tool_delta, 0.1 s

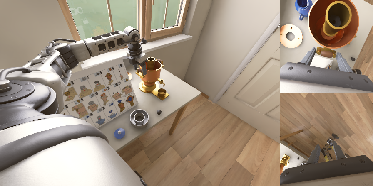R 425 162 -75, 0 100 0, 4 0 -100, 42. L 2 343 543, 19 97 17, 68 0 -73, 68. Base. Head 40 45. Camera 526, 0 70 71, 100 0 0

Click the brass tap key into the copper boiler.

R500500500 L501500495 B500500500
